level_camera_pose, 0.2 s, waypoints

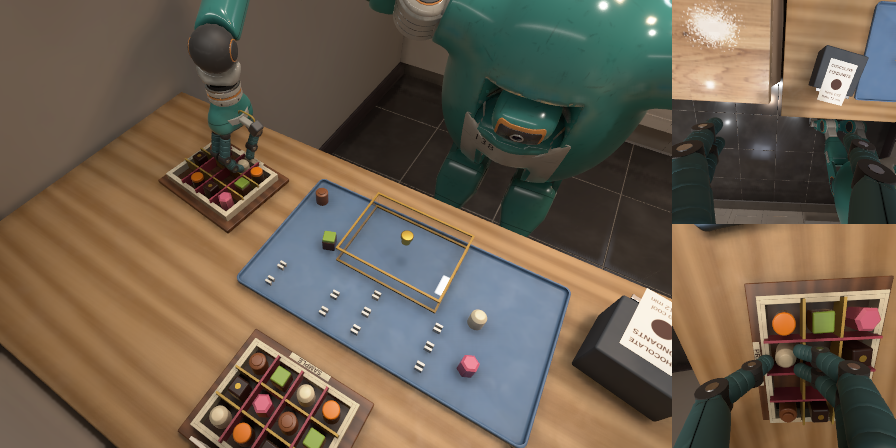R -197 565 595, -1 100 0, -62 0 -78, 21, tips 0 -20 146, 12 18 147, -12 18 147. L 602 319 189, 0 100 0, -85 0 52, 126, tips 0 75 145, 12 -74 147, -12 -74 147. Base. Camera 614, -1 80 60, 100 1 0
R451641399499600500438500422021t500500500i500500500m500500500 L651580297500600500415500552126t500500500i500500500m500500500 B500500500

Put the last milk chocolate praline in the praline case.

R452637398 L650580297
